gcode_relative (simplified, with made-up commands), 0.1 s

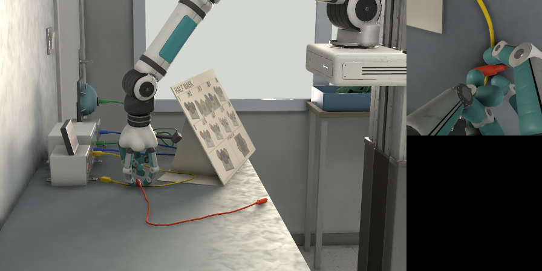R 655 131 25, 3 -17 -99, 89 45 -5, 32, tips 0 31 90, 29 -10 147, 17 24 146, 8 -8 129, 18 4 106. Base. Camera 616 1827 515, -8 -97 -22, -100 8 1

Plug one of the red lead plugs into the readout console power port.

G91 G1 X0.0 Y1.0 Z-0.1 A0.1 B0.0 C0.5 S36.7
